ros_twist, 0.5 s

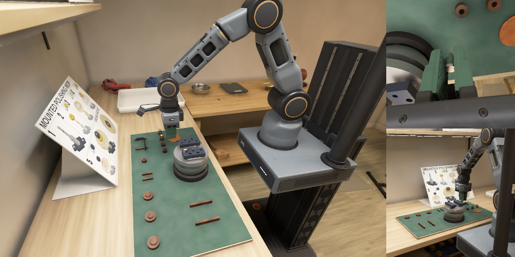R 483 -57 111, 0 0 -100, 2 -100 0, 12. Base. Camera 552 580 526, -20 -83 -52, -97 22 2

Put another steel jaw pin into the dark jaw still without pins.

twist: {linear: {x: -0.053, y: 0.130, z: 0.077}, angular: {x: 0.00, y: 0.00, z: 0.00}}
gripper: {position: 0.007}
cmd_vel: {linear: {x: 0.000, y: 0.000}, angular: {z: 0.000}}
